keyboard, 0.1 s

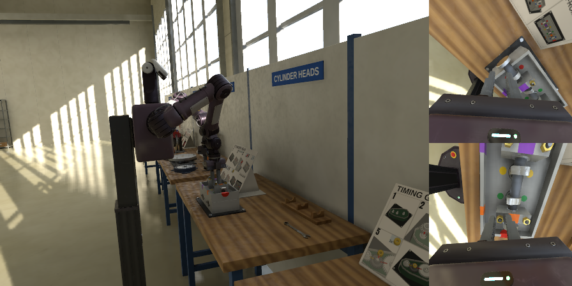R -18 425 1595, 0 100 0, 90 0 44, 20. L -60 381 1810, 0 100 1, 86 0 -51, 22. Base. Camera 579, -1 13 99, 100 6 0

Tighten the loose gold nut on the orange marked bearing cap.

R> q11
